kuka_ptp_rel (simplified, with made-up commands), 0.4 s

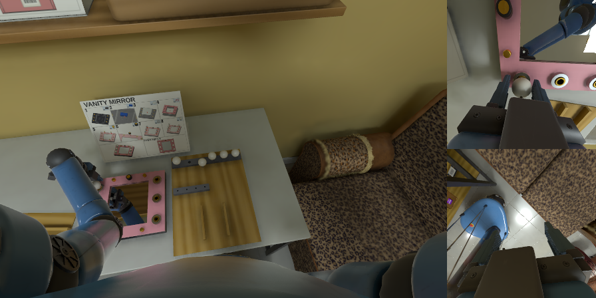R joints 99 -8 117 0 -109 -76, 32 -511 117, 0 0 -100, -40 -92 0, 94. L joints 45 20 75 0 -94 -132, 416 555 71, 0 0 -100, -100 -6 0, 47. Torso joints 772. Base. Camera 100 3 884, 54 3 -84, 5 -100 0

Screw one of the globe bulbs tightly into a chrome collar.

L: PTP_REL {A1 -0.11, A2 -0.01, A3 -0.03, A4 -0.21, A5 0.10, A6 44.35}
